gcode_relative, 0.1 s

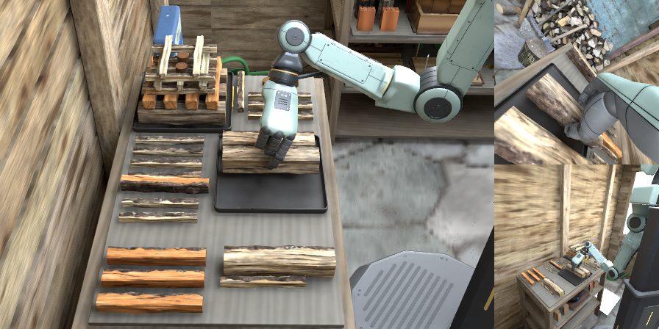R 413 292 80, 21 16 -97, -59 81 1, 28, tips 20 23 148, 20 85 150, 8 54 76, -13 52 68. Base. Camera -137 1154 1015, 42 -59 -69, -81 -59 1

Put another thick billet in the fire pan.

G91 G1 X-0.3 Y-0.2 Z-1.1 A0.0 B0.0 C0.0 S12.8
